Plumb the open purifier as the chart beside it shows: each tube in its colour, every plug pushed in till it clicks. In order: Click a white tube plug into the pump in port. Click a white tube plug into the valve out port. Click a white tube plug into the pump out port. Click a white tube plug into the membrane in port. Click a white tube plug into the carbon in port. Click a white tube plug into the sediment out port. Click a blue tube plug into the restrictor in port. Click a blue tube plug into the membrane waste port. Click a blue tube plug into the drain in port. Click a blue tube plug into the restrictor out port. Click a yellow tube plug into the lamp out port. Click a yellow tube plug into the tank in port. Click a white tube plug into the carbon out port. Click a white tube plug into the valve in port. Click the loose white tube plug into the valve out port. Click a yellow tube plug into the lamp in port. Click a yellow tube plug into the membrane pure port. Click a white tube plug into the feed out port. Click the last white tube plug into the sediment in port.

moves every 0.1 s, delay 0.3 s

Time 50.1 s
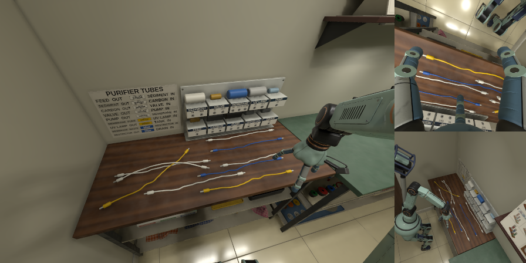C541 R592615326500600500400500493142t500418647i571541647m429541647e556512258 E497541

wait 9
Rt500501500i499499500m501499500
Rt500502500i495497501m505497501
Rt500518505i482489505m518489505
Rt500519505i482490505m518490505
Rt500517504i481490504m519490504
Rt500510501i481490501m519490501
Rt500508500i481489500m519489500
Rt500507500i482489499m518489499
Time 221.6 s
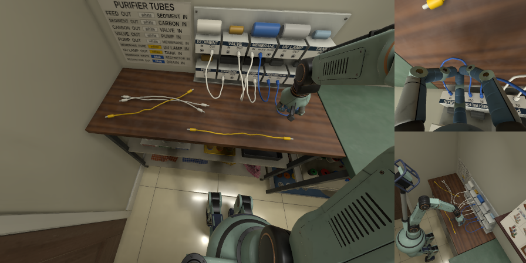C560 R594616346528593523441498580004t500485637i507502645m494502645e557509263 E506560

R505521474498527502500
R509528483498523502500
R507520492499514501500
R503507498
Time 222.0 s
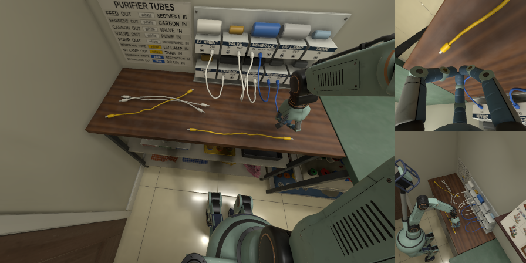C560 R594621330532595507483499598004t500485637i507502645m494502645e556508260 E506560

hold
hold
Rt500496505
Rt500482509
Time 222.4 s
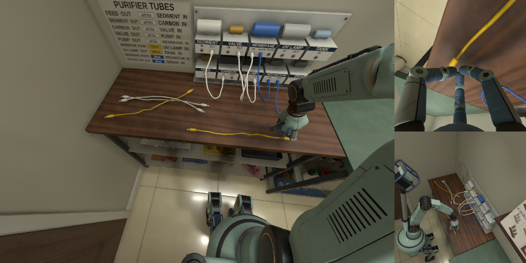C560 R596629325531595498505500600004t500485637i507502645m494502645e558510265 E506560

Rt500480509
Rt500484505
hold
hold
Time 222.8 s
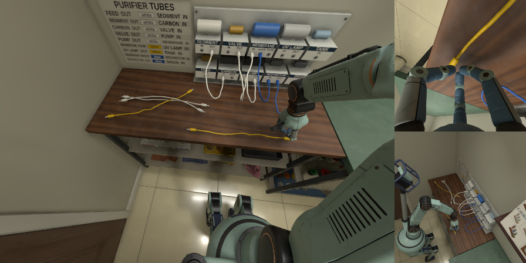C560 R596629326531595498505500600008t500478642i507502645m494502645e558510265 E506560

hold
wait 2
R503510499500501500500t500499494i497500487m503500487
R506519499500503500500
R505520500500503500500t500499495
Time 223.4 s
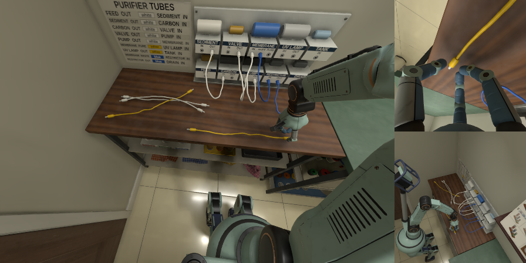C560 R596629326531595498505500600018t500463647i507502645m494502645e558510265 E506560

R503517500t500503494
R501513499500501499500t500504495
R500512499t500503495
R500509500t500503495
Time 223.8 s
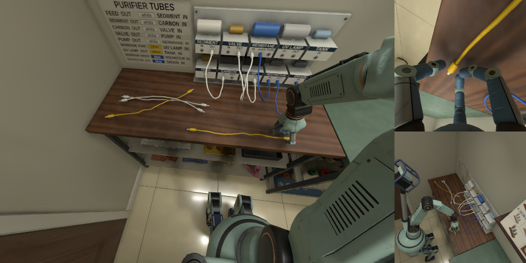C560 R598635325531595497508500600019t500462641i507502635m494502635e560513269 E506560

R500508501t500505497
Rt500505499
R502506499500500500500
hold
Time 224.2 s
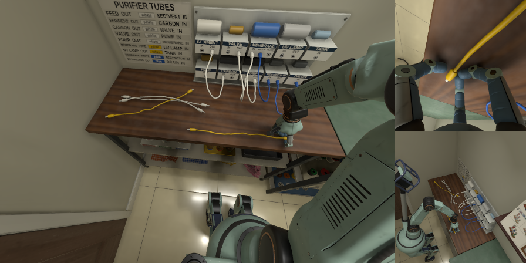C560 R598639325531595497508500600015t500466634i505502633m493502634e561515273 E506560

hold
hold
Rt500496501m503501498
Rt500503499i491497494m511496492
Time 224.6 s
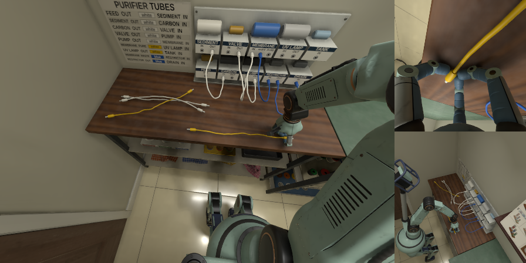C560 R598639326530595498508499600012t500471633i505501632m493502634e561514272 E506560

Rt500511495i484492485m519492483
Rt500517492i479490478m524489476
Rt500513493m523491478
Rt500511495
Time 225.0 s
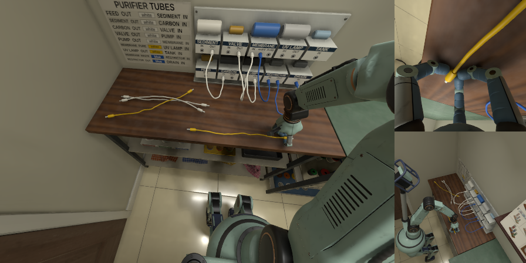C560 R598639326530595498508499600012t500470633i505501632m493501633e561514272 E506560

Rt500510496
R502503499
R501490501498498499500i479491478
R501476504499494499500
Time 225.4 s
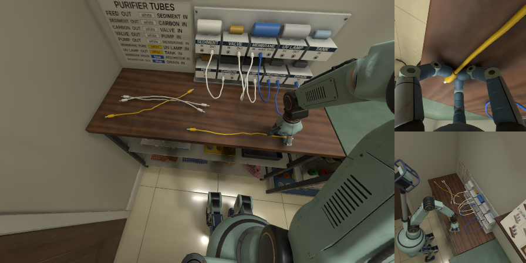C560 R598639326530595499508499600007t500476630i504500631m494500632e561514272 E506560

R500466512500487499500t500508496i480492481m521491480
R500464519500480499500t500505499i484494487m517493486
R500465524499475500500
R501464528499471500500t500506498i483493485m518493485
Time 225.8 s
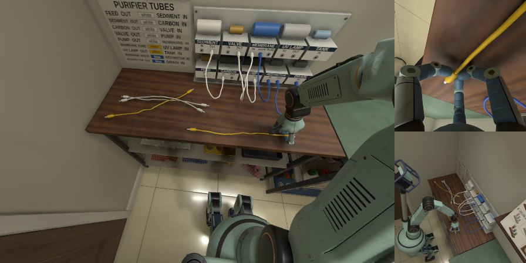C560 R598634326531595499504500600007t500476631i504500631m494500632e559513269 E506560

R501466529500470500500t500508495i482492482m520492481
R501469530500469500500t500510495i480491480m522491479
R501474530500470500500t500511494i479491478m523490477
R501477531500470500500
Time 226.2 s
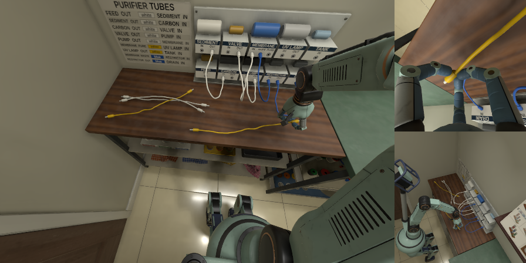C560 R598619337530595509469501595008t500475631i504499632m494500632e558509263 E506560

R502479531500469500500t500509496i480492481m522491480
R502481531500469500500t500505498i484494486m518493485
R503481532500469500500
R503482532500469500500t500507496i482493483m520492482
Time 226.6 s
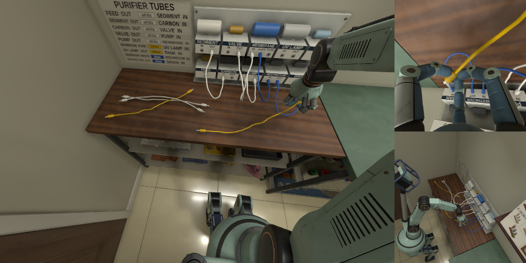C560 R598607350523595521431501572007t500476631i504499632m494500632e558509263 E506560

R504482535501469500500t500509496i480492481m521491480
R505484539501469500500t500511494i479491478m523490477
R505491542500475500500
R505497543500482500500
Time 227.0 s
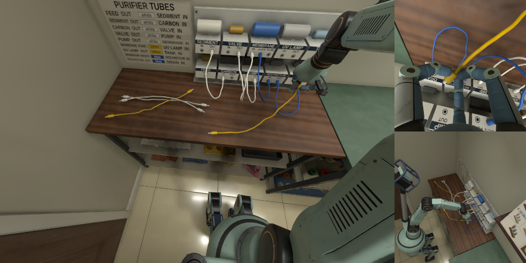C560 R598598364511595528406501534007t500475631i504499632m494500632e562513269 E506560

R504501539501490500500
R503501531501496500500
R502501518501498500500
hold
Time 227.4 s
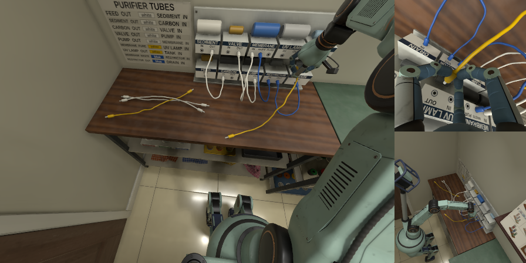C560 R600594382500595530400501497007t500476631i504499632m494500632e568524283 E506560

R500499500t500509496i480492481m521491480
Rt500505498i484494486m518494485
hold
hold
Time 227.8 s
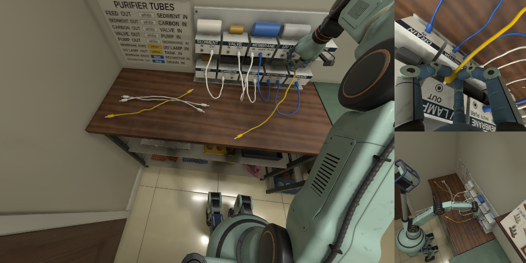C560 R601594390499595530400501492007t500476631i504499632m494500632e571531290 E506560

hold
R501499501
R502497502
R503496503
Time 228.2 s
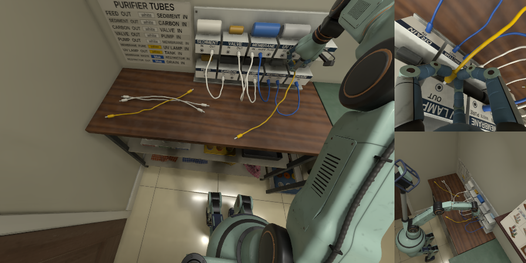C560 R601594391499595531400501492008t500475631i504499632m494500632e571531290 E506560

R502496503501500501500
R502496503
R502497503
R501500504
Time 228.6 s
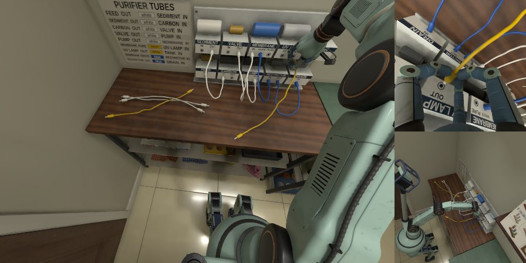C560 R601593391499595531400501492008t500475631i504499632m494500632e572532291 E506560

R499501505
R498502505
R499502505
R501501506
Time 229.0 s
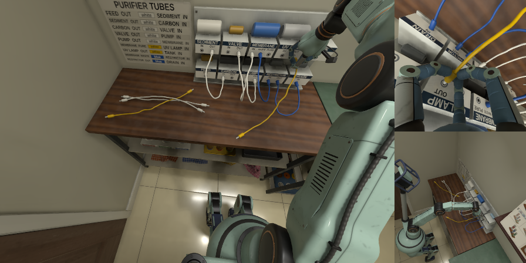C560 R602592393498595532400500492008t500475631i504499632m494500632e572533292 E506560

R501500505
Rt500508496i482493483m519493482
Rt500509495i480492480m521491480
R500500503t500511495i478491478m522490478
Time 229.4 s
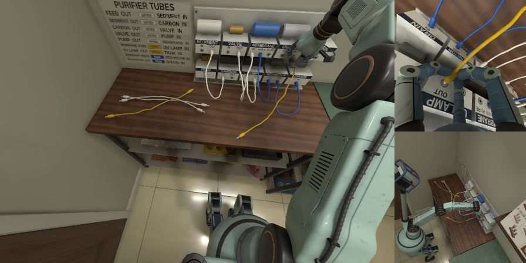C560 R602593395498595531400500492008t500475631i505499632m495500632e573536294 E506560

hold
hold
R499499504502499500500t500511494m522491477
R498498504503498500500
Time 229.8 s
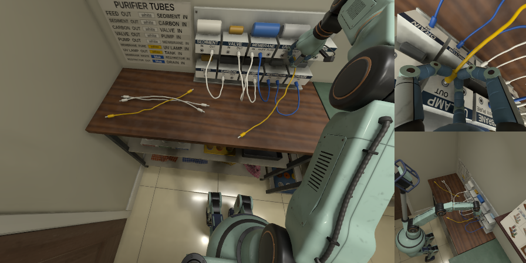C560 R602593395498595532400500493007t500475631i505499632m495499632e573536294 E506560

R497497504503497499500
R496496505503496499500
R496497506504495499500
R498499506505495499500
